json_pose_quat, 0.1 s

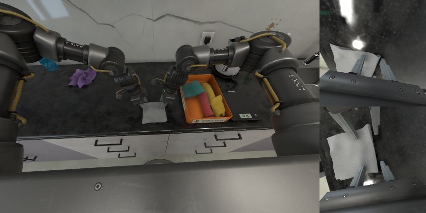R 480 -36 18, 0 30 -95, 100 0 0, 44. L 480 60 18, -1 -29 -96, 100 -1 -1, 44. Base. Head -3 56. Camera 121 -4 522, 56 -3 -83, -5 -100 0
{"right": {"position": [0.480, -0.036, 0.018], "rotation": [0.108, -0.699, -0.699, -0.106], "gripper": 0.044}, "left": {"position": [0.480, 0.060, 0.018], "rotation": [0.102, 0.701, 0.697, -0.108], "gripper": 0.044}, "base": [0.000, 0.000, 0.000], "head": [-0.054, 0.979]}

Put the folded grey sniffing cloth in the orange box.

{"right": {"position": [0.480, -0.035, 0.014], "gripper": 0.039}, "left": {"position": [0.480, 0.059, 0.015], "rotation": [0.105, 0.701, 0.697, -0.105], "gripper": 0.039}}
